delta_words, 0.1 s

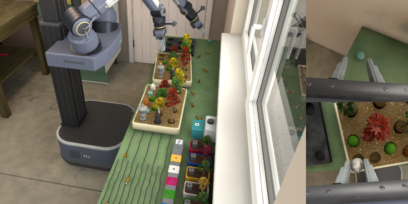R 67 818 1650, 16 99 -3, -20 0 -98, 29. L 360 842 1932, 64 76 10, 15 0 -99, 43. Base. Camera 917, 0 60 80, 100 -1 0

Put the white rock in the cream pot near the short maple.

R down 3 away 1 tipaway 0 close 2 L right 0 B500500500
